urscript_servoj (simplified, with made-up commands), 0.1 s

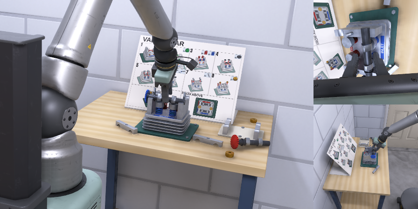R joints 13 25 -1 107 17 24 62, 607 -120 133, 43 0 -91, -91 0 -43, 32. Torso joints 518. Camera -808 -461 545, 92 24 -29, 28 -96 8
servoj([0.2297, 0.4337, -0.0250, 1.8690, 0.2880, 0.4273, 1.0784])
rq_move(180)
set_torso([0.518])

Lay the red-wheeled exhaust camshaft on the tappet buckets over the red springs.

servoj([0.2528, 0.4213, -0.0413, 1.7902, 0.2604, 0.5630, 1.0482])
